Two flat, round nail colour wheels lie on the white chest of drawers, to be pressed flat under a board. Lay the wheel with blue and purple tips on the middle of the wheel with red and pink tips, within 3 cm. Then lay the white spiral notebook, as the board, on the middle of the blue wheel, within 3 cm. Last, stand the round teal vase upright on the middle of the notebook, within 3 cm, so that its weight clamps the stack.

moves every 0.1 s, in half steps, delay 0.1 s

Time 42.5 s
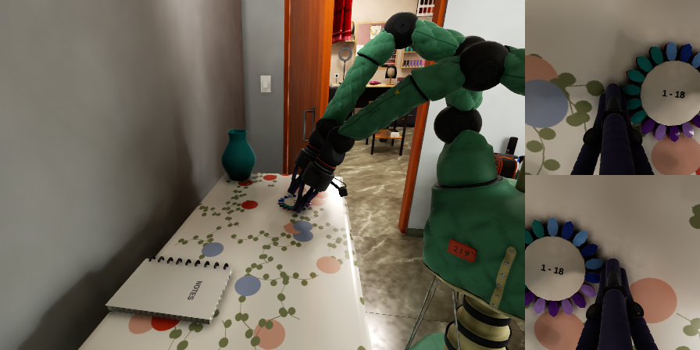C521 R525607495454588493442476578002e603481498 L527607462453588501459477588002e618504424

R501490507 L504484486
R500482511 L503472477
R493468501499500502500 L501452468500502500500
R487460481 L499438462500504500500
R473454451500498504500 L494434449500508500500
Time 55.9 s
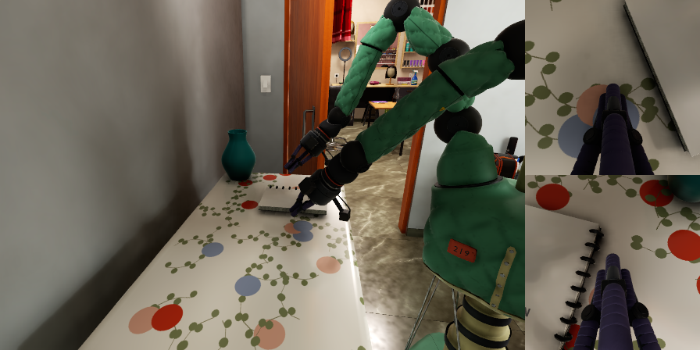C521 R521586510429571493456464582013e608466503 L525598440445577534513468594010e622494394

R422382558500536504540 L540446408500496500540
R414392563499536502540 L541446407500496500540
R405404567500536500540 L541446407501496498540
R398416569499536497531 L540446408500496500540
R393428571499536497500 L539448410500496500540
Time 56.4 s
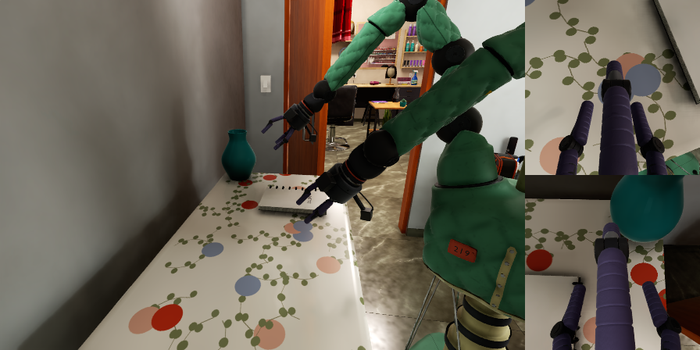C521 R504564522429569510478464590092e610463501 L532588422444576532511468594068e632485383

R392440573498534495500e441552505 L538450414
R397452571498532495500 L535452419
R414466561497526492500 L528460436500498500500e531470463
R435478544497518492500 L521470452
R463488525 L514482473
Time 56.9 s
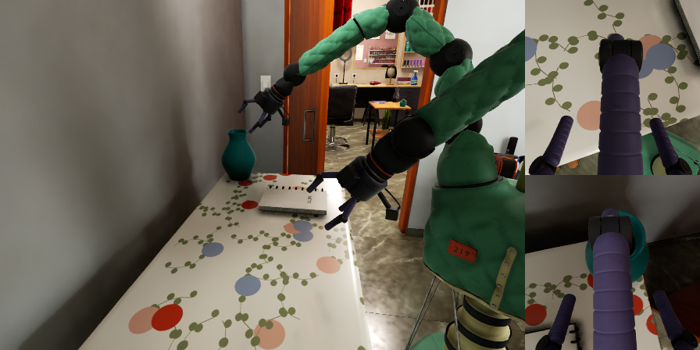C521 R484555535436573523496466594102e598472502 L538579407443576532509468594099e642478374

R484492512
L507494494
hold
hold
hold
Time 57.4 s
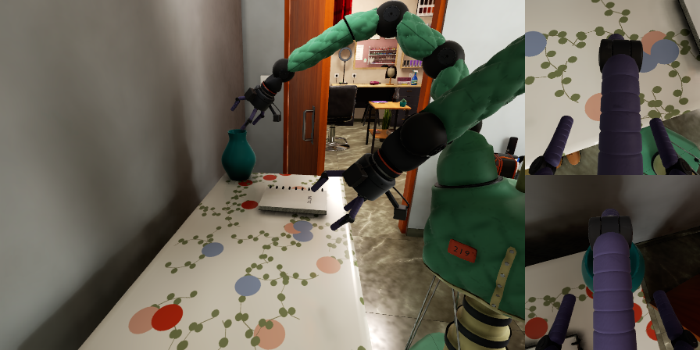C521 R480554537438574525498467594102e596473503 L539578404443576531509468594099e643477373

R497504503
R490512507500502500500
R480526511
R470536513
R465542515
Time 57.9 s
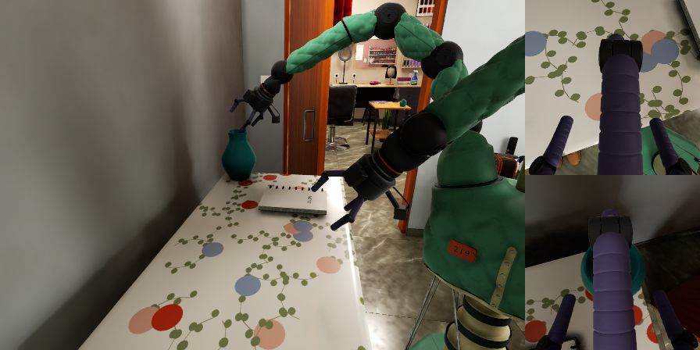C521 R478557538438574525498467594102e592476504 L539578404443576531509468594099e642477373

R464544517
R465540515
R468536514
R475528511
R483520508
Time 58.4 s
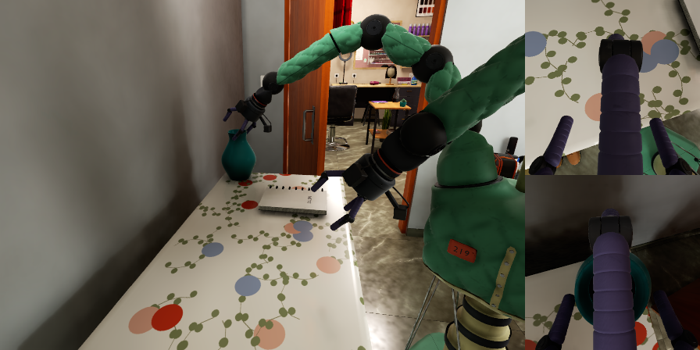C521 R470566541438575525499467594102e584483506 L539578404443576531509468594099e643477373

R491510505
hold
hold
R503496499502500501472
hold
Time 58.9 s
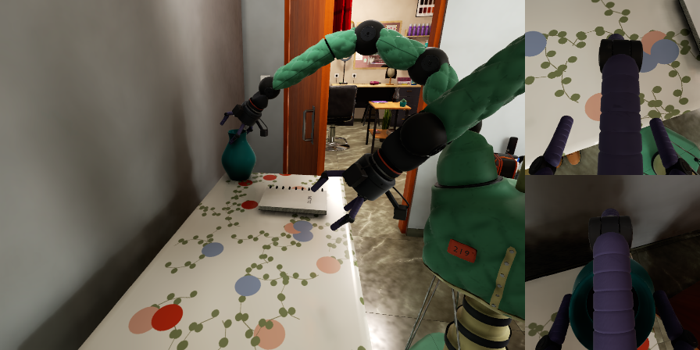C521 R468568542438574525499467594102e583485506 L539578404443576531509468594099e643477373

hold
R502494501500500500500
hold
hold
hold
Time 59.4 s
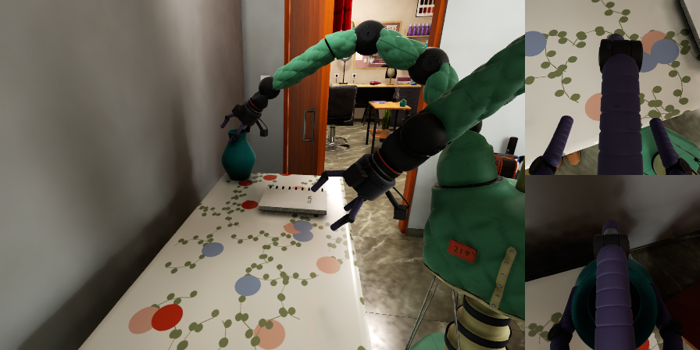C521 R468568542438574525499467594082e583485506 L539578404443576531509468594099e643477373

hold
hold
R504498502500500500490
hold
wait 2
R503494499
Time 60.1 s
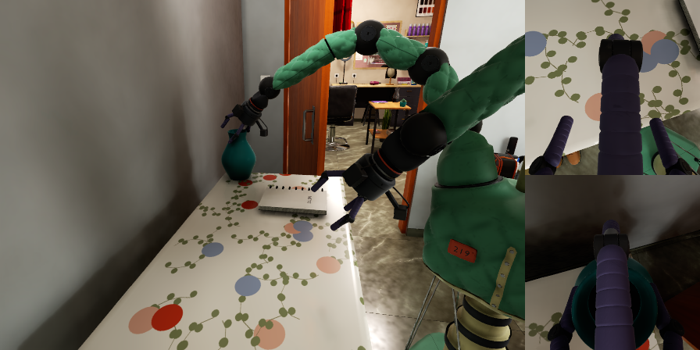C521 R468568542438574525499467594082e583485506 L539578404443576531509468594099e642477373

R503488499
R504476500
R504460500
R504438500
R503422499
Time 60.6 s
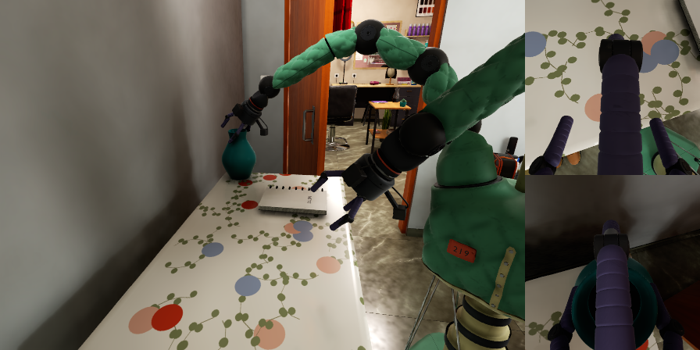C521 R468565543438574525499467594082e584483506 L539578404443576531509468594099e643477373

R505424498
R505438498
R503458497
hold
hold
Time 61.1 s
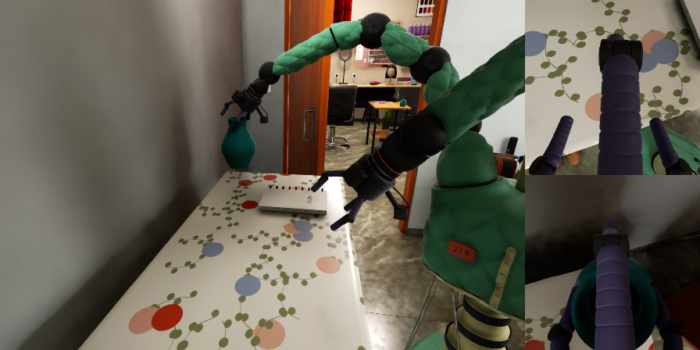C521 R468556542438574525499467594082e586480505 L539578404443576531509468594099e643477373

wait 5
R506490501
hold
hold
hold
hold
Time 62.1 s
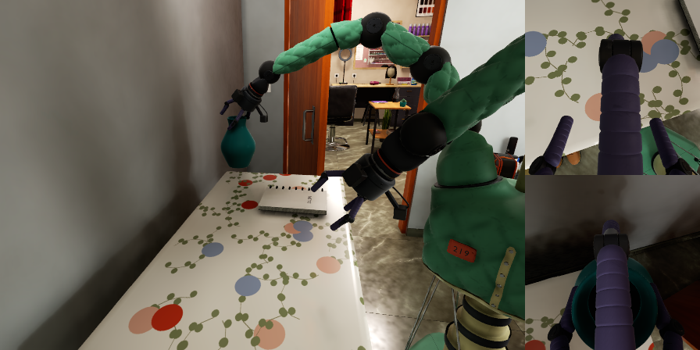C521 R468555543438574525499467594082e586480505 L539578404443576531509468594099e643477373

R511492490501498498500
R520492480
R534492462501494498500
R547490447498492499500
R563490427498488499500
R577492409498486499500
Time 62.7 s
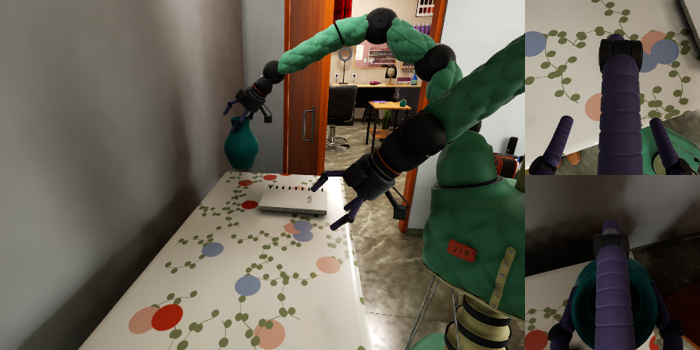C521 R474555535437574523495466594082e592475503 L539578404443576531509468594099e643477373

R584492397498486499500
R592494390499484497500
R595494387499484497500
R595494387501482498500
R596494385500482500500
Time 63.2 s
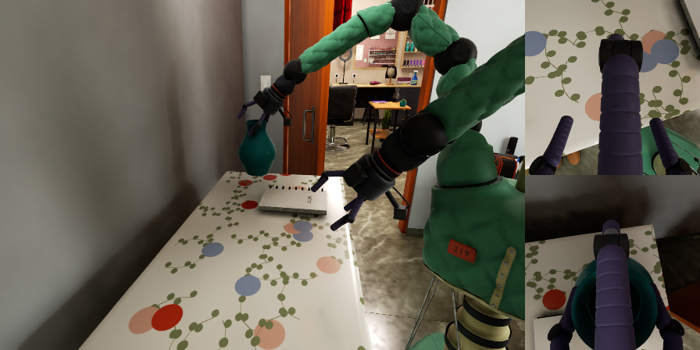C521 R491555515435574516485467593082e608468498 L539578404444576531509468594099e642477373

R596494385500482500500
R596496385498484499500
R594496386499484497500
R589498393499484497500
R583502401501484498500
